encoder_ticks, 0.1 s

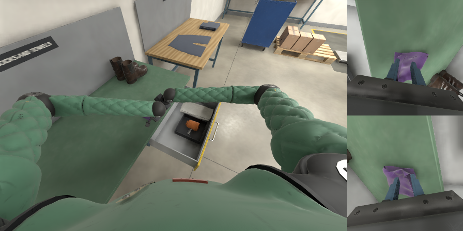R joints 62 36 -90 110 48 -51 -54, 709 30 243, 32 45 -83, -60 -58 -55, 30. L joints 70 33 -104 119 37 -101 51, 629 94 247, 43 37 -83, 52 64 56, 30. Torso joints 789. Base. Head -8 54. Camera 137 -12 917, 57 -8 -81, -14 -99 0
2756,2459,1024,3298,2591,1463,1429,30,2848,2419,862,3407,2473,896,2634,30,789,0,0,2048,1957,2662

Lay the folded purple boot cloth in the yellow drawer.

2806,2411,1000,3266,2675,1380,1415,30,2854,2485,894,3461,2545,932,2602,30,788,0,0,2048,1956,2662
